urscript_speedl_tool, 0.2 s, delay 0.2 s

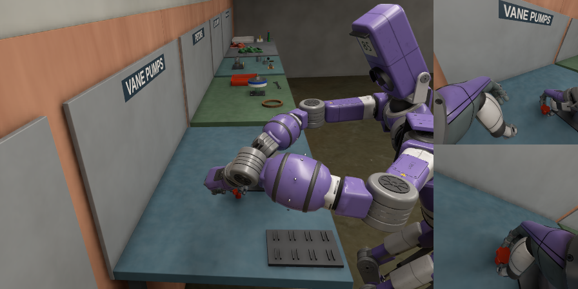R 38 655 1020, 0 100 0, -79 0 62, 34, tips 15 23 124, 24 72 126, 6 71 125, -10 41 58. L 2 505 799, 23 82 53, 92 0 -40, 53, tips 15 -13 124, 24 -81 126, 6 -81 125, -10 -40 66. Base. Camera 698, -3 42 91, 100 6 0

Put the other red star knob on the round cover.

speedl(in_tool([-0.139, 0.020, -0.167, 0.01, 0.03, -0.46]), a=5) # right
rq_move(205) # right
set_thumb([0.000, 0.000, 0.000]) # right
set_index([0.000, 0.000, 0.000]) # right
set_middle([0.000, 0.000, 0.000]) # right
set_ring([0.000, 0.000, 0.000]) # right
speedl(in_tool([0.000, 0.000, 0.000, 0.00, 0.00, 0.00]), a=5) # left
rq_move(115) # left
set_thumb([0.000, 0.000, 0.000]) # left
set_index([0.000, 0.000, 0.000]) # left
set_middle([0.000, 0.000, 0.000]) # left
set_ring([0.000, 0.000, 0.000]) # left
set_base([0.000, 0.000, 0.00])
